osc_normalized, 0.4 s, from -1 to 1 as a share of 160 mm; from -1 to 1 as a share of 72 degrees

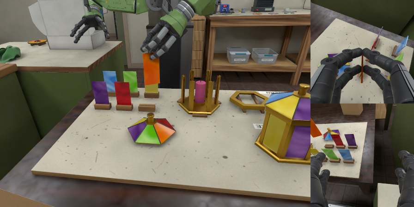R 309 -316 241, 85 17 -50, 15 -99 -9, 126, tips 18 -74 147, 18 74 147, -18 74 147, -18 -74 147. L 551 -8 231, 32 -67 -67, -90 -43 0, 0, tips 18 6 146, 18 -7 146, -18 -7 146, -18 8 146. Base. Camera 1193 120 395, -87 -15 -48, -15 99 -4

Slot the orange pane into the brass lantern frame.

[0.000, 0.000, 0.000, 0.000, 0.000, 0.000, -1.00, 0.000, 0.000, 0.000, 0.000, 0.000, 0.000, 0.000, 0.000, 0.000, 0.000, 0.000, 0.000, -0.067, 0.258, 0.148, 0.002, 0.004, 0.297, 1.00, 0.000, 0.000, 0.000, 0.000, 0.000, 0.000, 0.000, 0.000, 0.000, 0.000, 0.000, 0.000, 0.000, 0.000, 0.000]
